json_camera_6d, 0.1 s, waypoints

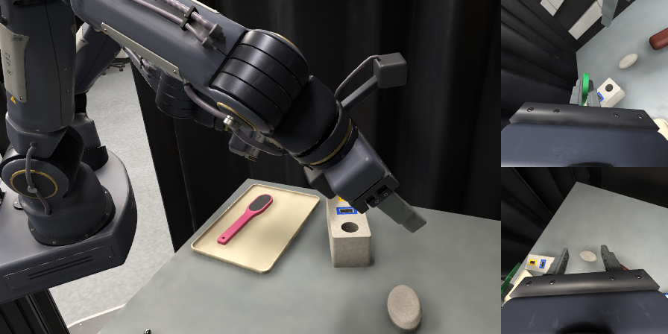R 170 38 453, 72 51 47, 13 56 -82, 62. L 98 -33 604, 92 39 -1, -38 91 -13, 7. Camera 476, -11 -88 -47
{"right": {"position": [0.170, 0.038, 0.453], "rotation": [0.677, -0.653, -0.340, 0.133, 0.563, -0.816], "gripper": 0.062}, "left": {"position": [0.098, -0.033, 0.604], "rotation": [0.043, -0.122, -0.992, -0.383, 0.915, -0.129], "gripper": 0.007}}

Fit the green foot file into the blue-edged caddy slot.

{"right": {"position": [0.172, 0.046, 0.435], "rotation": [0.675, -0.654, -0.341, 0.131, 0.561, -0.817], "gripper": 0.062}, "left": {"position": [0.121, -0.045, 0.593], "rotation": [0.192, -0.371, -0.909, -0.334, 0.846, -0.416], "gripper": 0.000}}
